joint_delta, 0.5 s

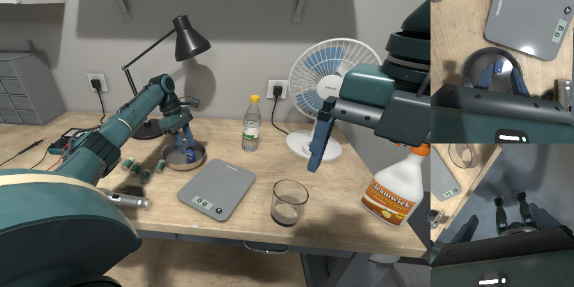R joints 114 7 -78 92 -65 103 -90, 350 43 319, 0 0 -100, 0 -100 0, 110. L joints 53 56 -23 52 74 -104 -92, 495 522 82, 8 -36 -93, -97 -23 1, 38. Torso joints 427. Camera 97 58 494, 63 54 -55, 65 -76 0

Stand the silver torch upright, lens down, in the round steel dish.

L384674465829545485753537
